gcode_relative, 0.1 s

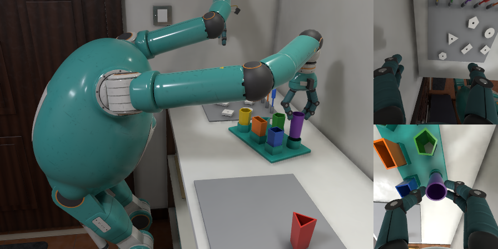R 611 -140 979, 1 1 -100, 99 12 1, 34, tips 0 -26 145, 12 24 146, -12 25 146. L 475 417 1109, 0 0 -100, 0 -100 0, 126, tips 0 75 145, 12 -74 147, -12 -74 147. Base. Camera 113 -1094 1434, 13 89 -44, 99 -14 1

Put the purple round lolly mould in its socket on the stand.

T1 G91 G1 X0.7 Y-0.5 Z-6.8 A0.0 B0.0 C0.0 S19.1
